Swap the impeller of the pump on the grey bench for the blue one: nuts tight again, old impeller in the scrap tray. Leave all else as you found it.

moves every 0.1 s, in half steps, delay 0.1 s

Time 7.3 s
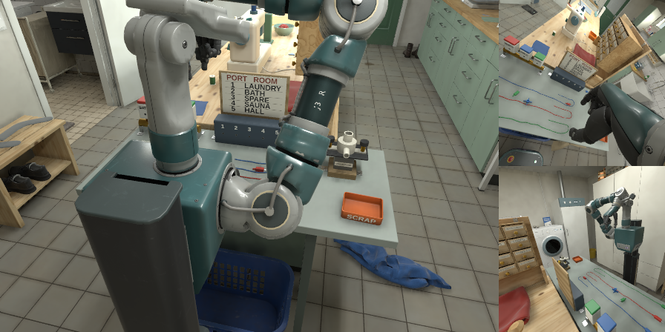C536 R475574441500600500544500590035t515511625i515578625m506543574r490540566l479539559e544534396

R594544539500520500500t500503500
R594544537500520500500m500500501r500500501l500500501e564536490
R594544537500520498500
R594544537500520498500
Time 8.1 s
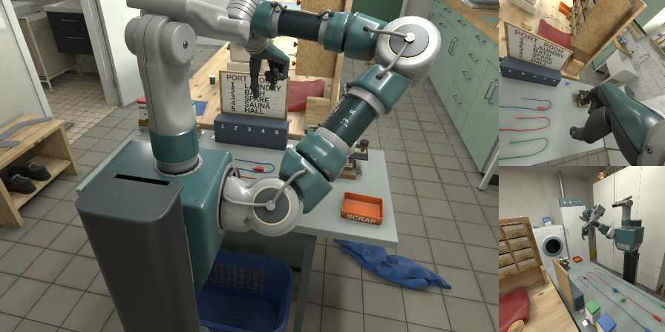C536 R515593457499600500567500574032t515514625i515579626m506543574r490541566l478539560e569551393

R592546536500520498500e540540487
R592548538500520498500e537542490
R592548538500520500500e535542492
R592548536500520500500e531540491
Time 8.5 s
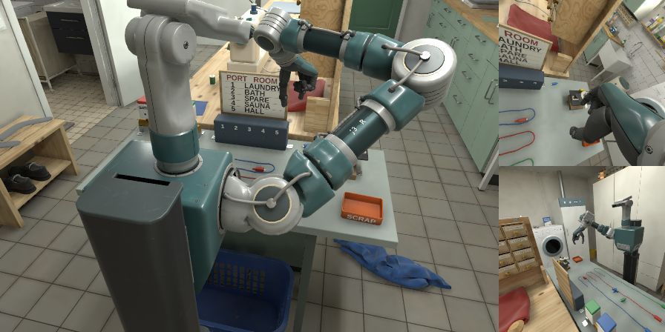C536 R535603465499600500576500564032t515514625i515579626m506543574r490541566l478539560e576559391

R593550534500520498500e527538492
R591552534502520499500e524538495
R588552535502520499500e520536501
R581550531500518498500e516532504
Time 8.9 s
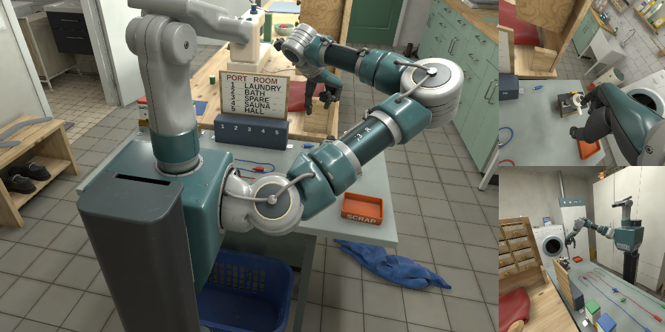C536 R554613473499600501585500553032t515514625i515579626m506543574r490541566l478539560e581566390

R568548526500516498500e511528505
R545540519502512500500
R526532510502508500500
R510516502500504498500
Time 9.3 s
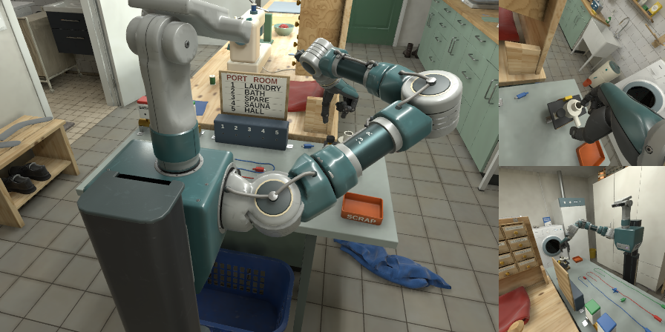C536 R565622477499600501589500546032t515514625i515579626m506543574r490541566l478539560e582570391

R500504500500502498500
R496498499
hold
hold
hold
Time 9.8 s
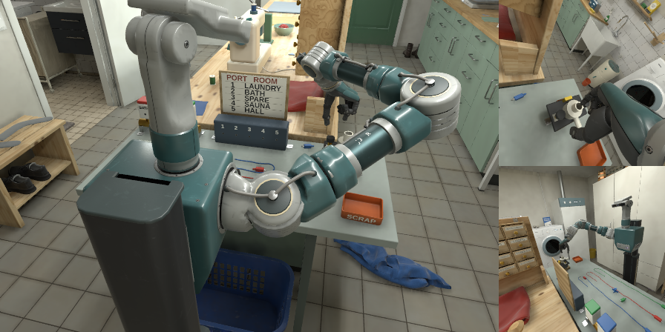C536 R566623478500600501590500544032t515514625i515579626m506543574r490541566l478539560e582571392

R495498497
R493496496
R495496497
hold
hold
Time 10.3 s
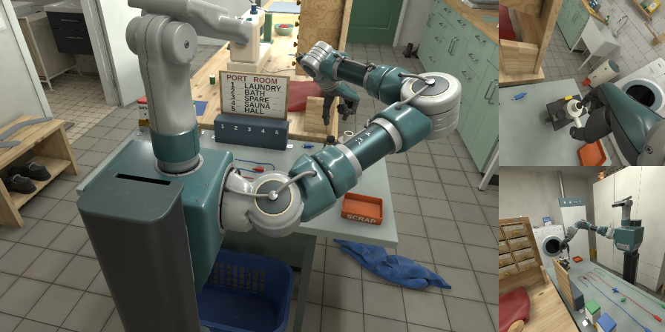C536 R565623477500600501590500545032t515514625i515579626m506543574r490541566l478539560e582571392

R496514507t500506500i500495500
R496532518
R496554524500498500500i500495500
R496564524t500503499i500497499e496522524
R496558516t500509498i500490498m500500498r500500498l501500498e498518518
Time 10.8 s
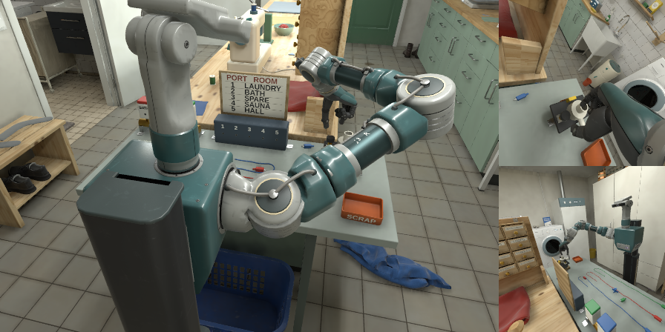C536 R565631481500600500589500545025t515519625i515575626m506543574r490541566l478539560e582574396

R497544505t500501500i500498500m501500500r500499500l501500500e499514512
R498530500t501508499i501492499m500500499r500500499l500500499
R499522498t500497501i500503501m500500501r500500501l500500501
hold
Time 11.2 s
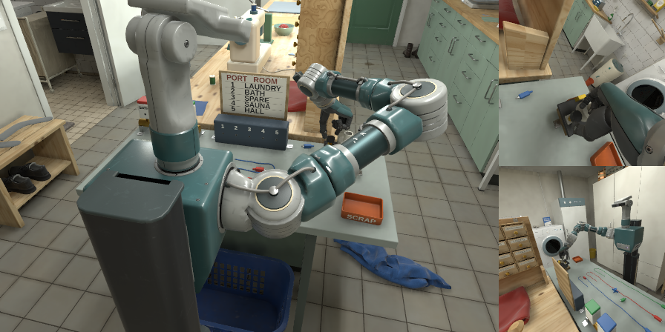C536 R565640483500600501589500545015t516526624i516568625m506543573r490540565l479539559e582577398

hold
R497498497
hold
Rt500504500i500497500
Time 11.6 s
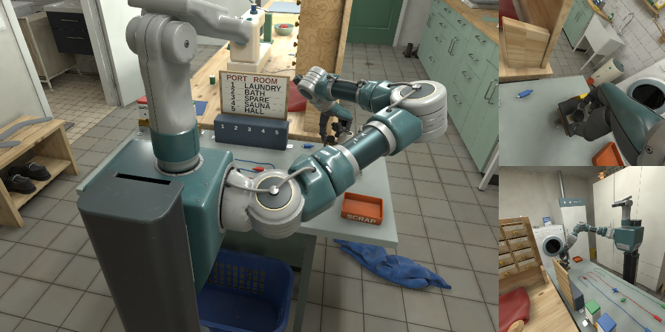C536 R565641483500600501589500545021t515522625i515572625m506543574r490540566l479539560e582577398

R499500498t500506500i500495500
R497502497
Rt500504500i500495500
R496500499500492498500t500504499i500496499
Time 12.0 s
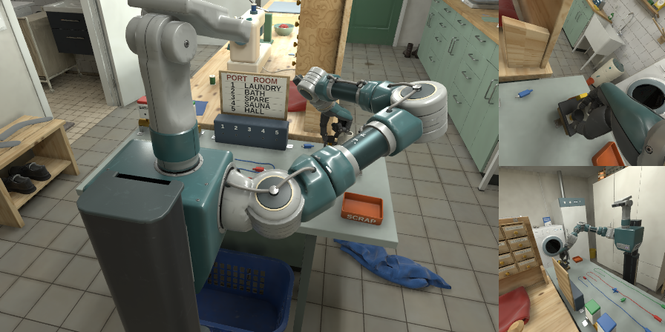C536 R565641482500600501589500545013t515527625i516568626m506543574r490540566l479539560e582577398

R498498500500460498500t501514496i502486496m500500498r500500498l500500498
R499498498500426500500t502524491i503476491m500500497r500500497
R501498496500406500500t503529488i505471488m500500497l501500497e538522427
R500498498502402500500m500500497r500500497
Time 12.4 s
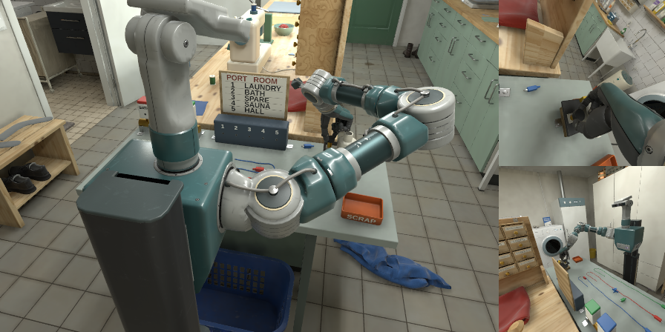C536 R565641482500600500568500573009t516530624i515565625m506543572r490540564l479539558e587580388

R500496500502404499500m500500497r500500497l501501498
R500496500502408500500t500527489i505473489m500500497r500500497l500500498
R498496500502412500500t500525491i505475491m500500497r500500497l500500498
R498496500502416500500t499523492i504477492m500500497l500500498e507518487
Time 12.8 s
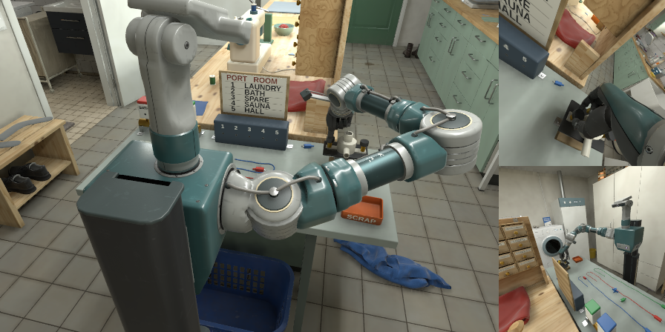C536 R565641482500600500516500599009t517530624i515565625m506543569r490540561l479540555e591585381

R498496501502416500500t500522492i501478492m500500497r500501497l500501498
R498496501502416499500t502521493i500479492m500500497l500501498e502542519
R498496500502422500500t502519494i502482494m500501498l500501498
R498496500502450500500t500516495i502486495m500501498r499501498
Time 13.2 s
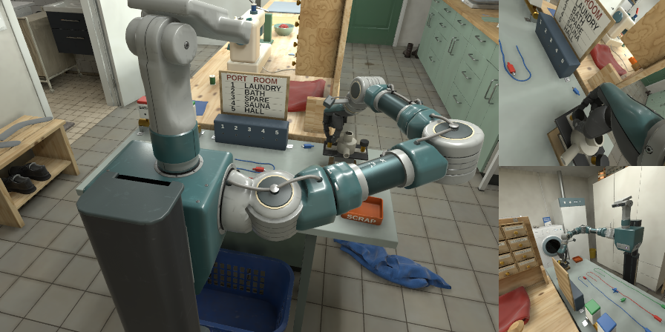C536 R565641482501600500452500588010t516529624i516564625m506544564r491541558l479541552e592592382

Rt499514496i501487496l500501499
R496496499500496500500m500501499r499501499
Rt499517495i502485495r500502499
Rt499518495i502484495
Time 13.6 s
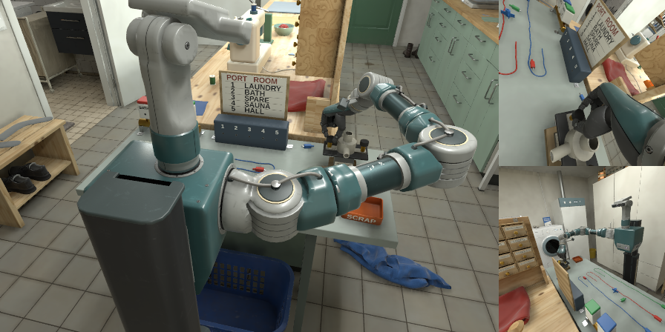C536 R565641482500600501439500580011t517529624i515565625m506545563r490542556l478542551e591593383

Rt499513497i501489497r500501500
Rt500504499i501497499r500499500
R498498500t500499500i500501500
Rt500499500i500501500
Rt500498500i500502500
Ri500502500
hold
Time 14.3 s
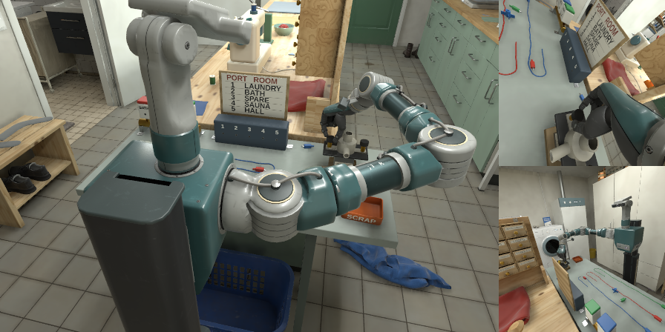C536 R565641482500600501440499580015t517526625i515568625m506545563r490542556l478542551e591593383

Ri500499500
R497498497500508500500i500499500
R499498498500538500500
R499500498500568500500
R497500497500584500500t500499500m500499501r500499501l500499501
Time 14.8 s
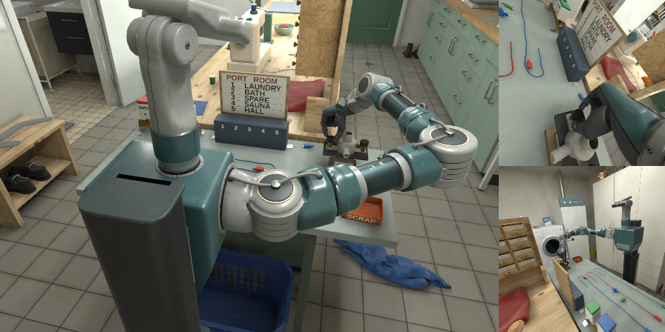C536 R565641483500600500454500589015t517526624i515567625m506545563r490542556l478542551e592592380

R497498497500586500500
R496498499498586500500l500500501
R498500500498590501500e492494525
R498500500500594500500
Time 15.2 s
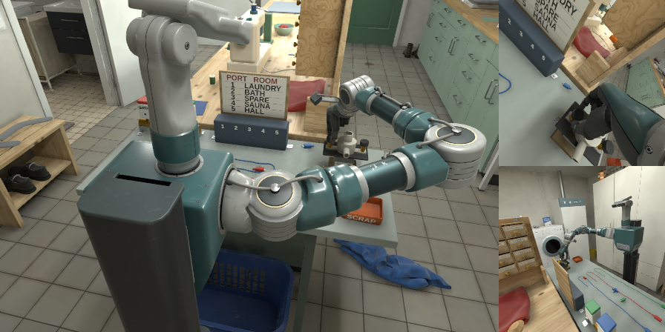C536 R565641482500600500504500600016t517525625i515567625m506544563r490541557l478541552e592589379

R499500498500600500500
R496498499500602500500t498503500i500498500m500499511r500499509l501498507
R494498499500604500500t498504499
R494498499498592500500t499510498i501491498m500500506r500500505l501499504
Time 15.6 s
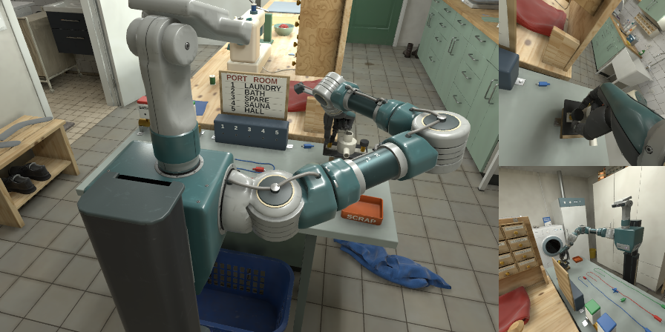C536 R565641482500600501573500568013t516526624i515567625m507543569r490540562l478540556e586587393

R497498497498522500500t501517495i502484495m500501498r500501498l500500498e489492520
R499500498500444500500t503520494i503479493m500500497r500500497l501500497
R501498496502400500500m500500497r500500497
R500498498500390500500t502519494m500500497r500500497l501501498
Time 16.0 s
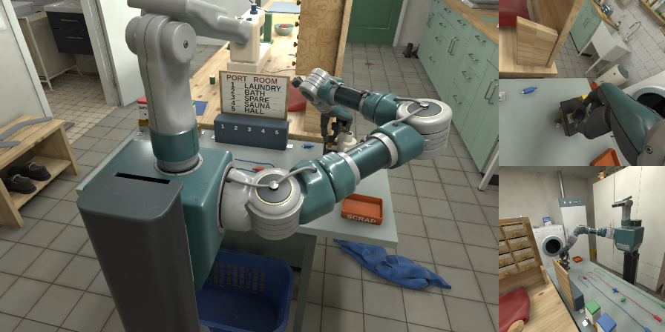C536 R565641482500600501573500568010t516529624i515565625m507543570r490540562l479540556e588588389

R498498500500394498500m500500497l500500498e525520436
R498498500502402499500t499519494m500500497r500500497l500500498
R498498500502408500500m500500497l500500498
R498498500502410500500
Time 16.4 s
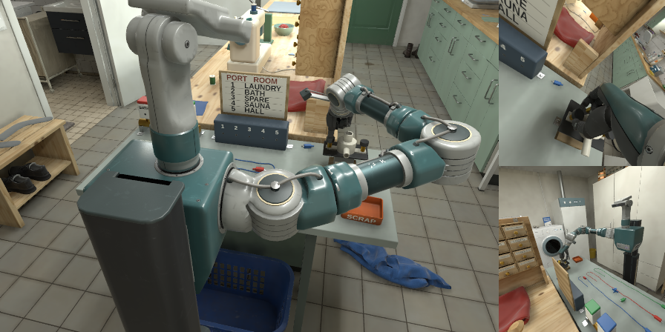C536 R565641482501600500510500599010t517530624i515565625m507543567r490540559l479540553e592591380

R498498500502412500500t499514496i502485495m500500498r500501499
R498498500502412500500t500505499i501495499m500500501r500501500
R498498500502412500500t500499500i500501500r500500501l500500501e493538537
R496498499501448502500t500499500i500501500
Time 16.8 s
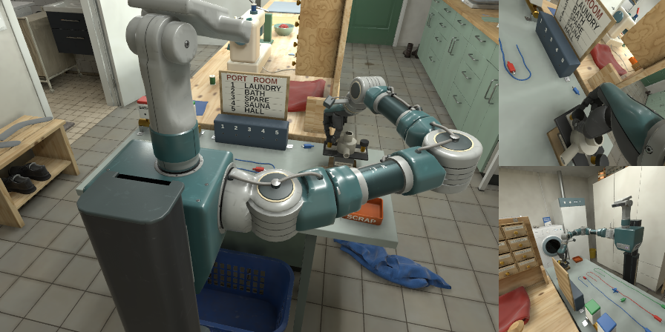C536 R565641482501600500451501587011t517529624i515566625m507543565r491541558l479540552e592596383

R499500498501516502500t499498500i500501500
R497498497500570500500i500501500
R497496495500590500500
R496498499500590502500
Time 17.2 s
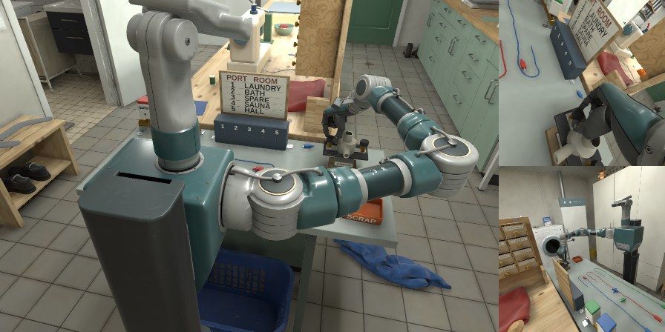C536 R565641482501600500465500594014t517527624i515568625m507544566r491540559l479540553e593596379

R498500500500590502500
R498500500500594500500e492498525
R496498499500600500500
R496498499500606500500
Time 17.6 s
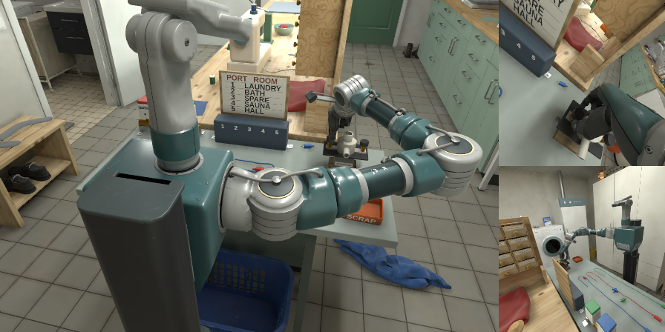C536 R565641482500600501529500596014t517527624i515568625m507544566r491540559l479540553e592595383

R496498499498608500500t498503500i500496500m499500508r500500507l500499506
R496500499498610500500t499504499i501496499
R496498499498580500500t500512497i502489497m500500503r499500503l500500503
R496498499498500500500t503519494i503482494m500500497r499500497l501501498e500496500
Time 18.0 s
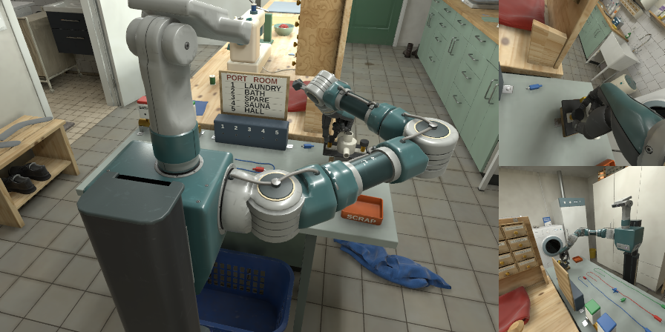C536 R565641482500600501586500551012t515528624i516566625m506543573r491540565l478539559e585594398

R499498498500428500500t503520494i502481494r500500497e528504441
R501498496500394500500t504520494m500500497r500500497l501501498
R499498498500390498500t502518495i502484495m500500497r500500497l500500498
R498498500502396499500t500519494i503481494m500500497l500500498
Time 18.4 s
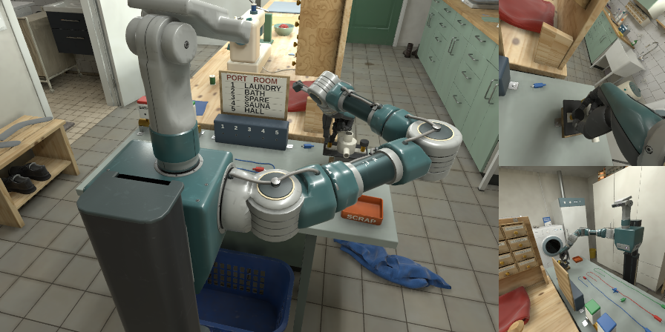C536 R565641482500600500562500579009t517530624i515565625m506543569r490540562l479540556e590595389

R498498500502400500500m500500497r500501497l500500498e515512454
R498498500502404500500m500500497r500501497l500501498
R498498500502406500500t500518494i503482494
R498498500502408500500t500509498i501491498m500500499r500499500
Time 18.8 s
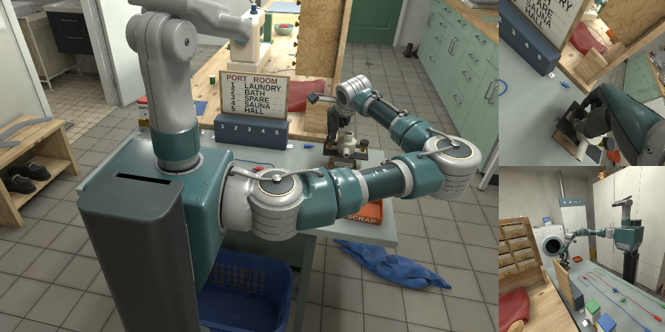C536 R565641482501600500487500599009t517530624i515565625m506543565r490541558l478541553e593598379

R496496499502408500500t500499500i500501500m500500502r500499502l500499501
R496496499501428502500
R496498499500494502500t499498500i500501500
R499500498498560501500t499499500i500501500
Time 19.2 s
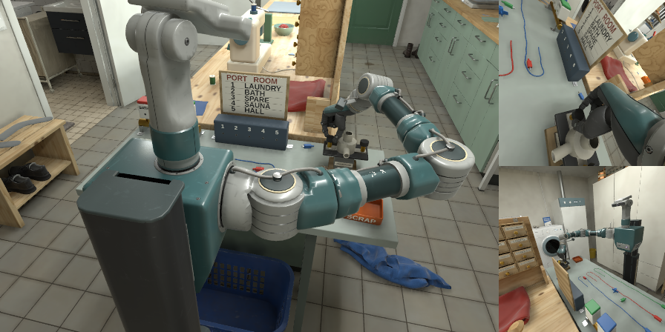C536 R565641482500600501440499580012t518528624i515567625m506543566r490540559l478540553e592600384

R497498495500590500500
R497498497500594500500
R496500499500594500500
R498500501500598500500e495510521
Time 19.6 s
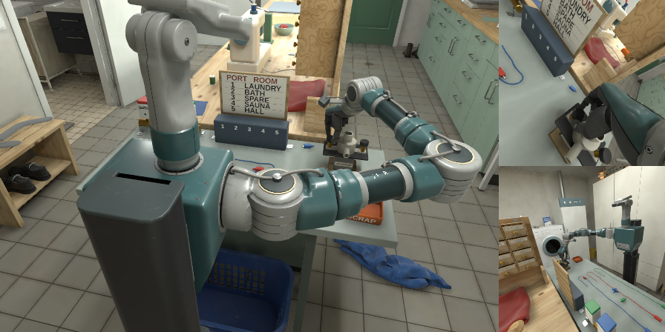C536 R565641482500600500486500599014t517527624i515569625m506543566r490540559l478540554e593599379

R498500500500602500500
R496500499498606501500t500499500m500500501r500500501l501500501
R496498499498610500500t498502500i500496500m500500508r500500507l501499506
R496498499498612500500t499505499i501495499m500500507r500500506l501499505e461486587
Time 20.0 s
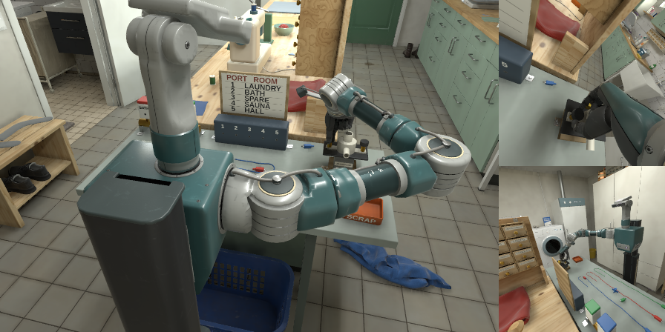C536 R565641482499600501553500585014t517527624i515568625m506543566r490540560l478540554e591599387

R497498497498580500500t500512497i502488497m500501503r500501502l500500502
R497498497498502500500t502519494i503482494m500500497r500500497l500500497
R499498498500432500500t503520493i503480493r500500497l501500497
R501498496502400499500t503520494m500500497r500500497l501501498
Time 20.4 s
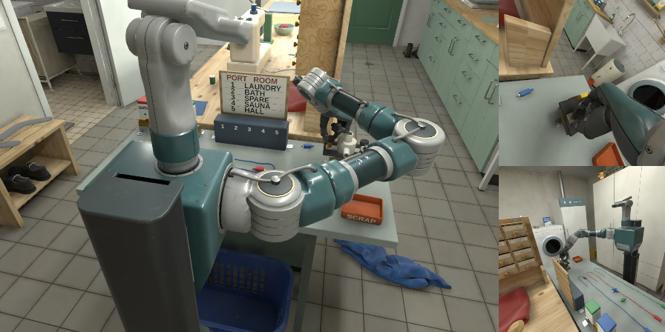C536 R565641483500600500582500557010t515530624i515565625m507543570r490540563l479539557e588598393

R500498498502396499500m500500497r500500497l501501498e527508428
R498498500500394500500m500500497l500500498
R498498500500396500500m500500497r500500497l500500498
R498498500502400500500
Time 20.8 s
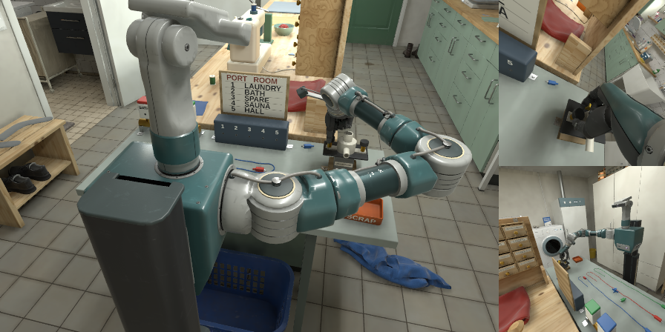C536 R565641482500600500523500597009t517530624i515565625m507543567r491540560l479540554e593600381

R498498500502402500500t500514496i502486496l500500499
R498496500502402500500t500504499i501496499m500500501r500500501l500500501e500508510
R496496499502408500500t500499500i500501500
R496496499503438503500t500498500i500501500
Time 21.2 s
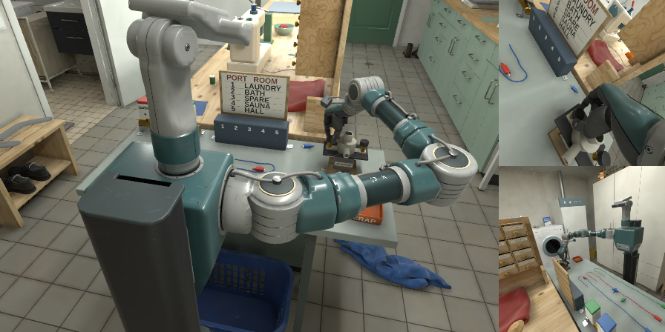C536 R565641482501600500456501590010t517529624i515567625m507543566r491540559l479540553e592602382

R496498499501472502500i500501500
hold
hold
R497498497500540500500i500499500
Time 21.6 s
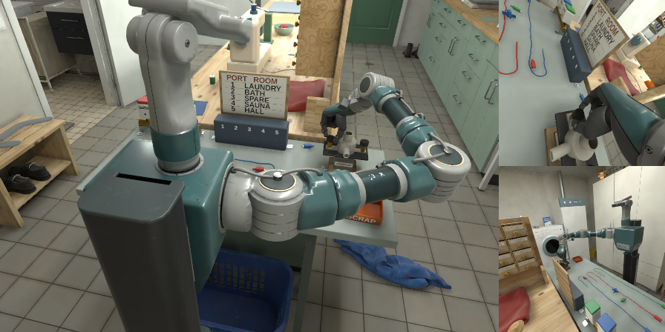C536 R565641482500600501439499579013t517527624i515568625m507543567r491540560l479540554e592603384

R499500498498576500500
R497498497500594500500
R496498499500596500500e502486490
R498500500500598500500
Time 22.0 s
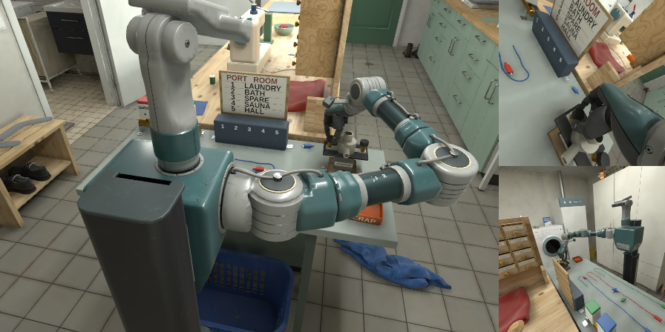C536 R565641482500600501485499599013t517527624i515568625m507543567r491540560l479540554e593601380

R498500500500602500500i500498499
R496500499500604500500e485486548
R496498499500606500500t498499500i499500500m500500503r500500502l500499502
R496498499498606500500t498504499i500496499m500500507r499500506l500499505
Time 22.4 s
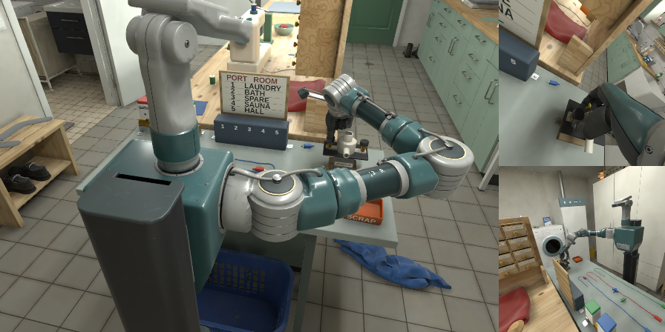C536 R565641482500600501553499585013t517527624i515567625m507543567r491540560l479540554e590598388

R496498499498606501500t500512497i502489497m500500504r499501503l500500503
R497498497498552500500t502520494i503481494m500501499r500501499l501501499
R499498498498472500500t503520494m500500497
R499498496500412500500m500500497r500500497e533500428
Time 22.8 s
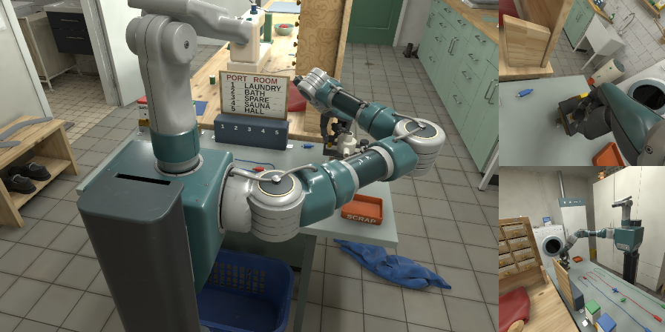C536 R565641483500600501587499549010t514529623i515565624m507543570r490541562l479540556e587598396

R499498498502392500500m500500497r500500497l500500498
R498498500502390500500m500500497l500500498
R498498500500394500500i503482494m500500497r500501497l500501498
R498498500502398500500
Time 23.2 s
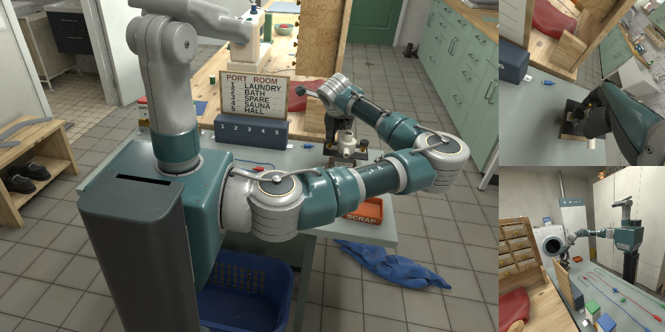C536 R565641482500600500532500595009t516530624i515565624m507543566r490541559l479540554e592599382

R496498499502402500500t500518494m500501498r500501498l500501498
R496496499502406500500t500514496i502486496
R496496499502406500500t500505499i501495499m500500501r500499500l500499500e496510518
R496496499502406500500t500499500i500501500r500500501l500499501
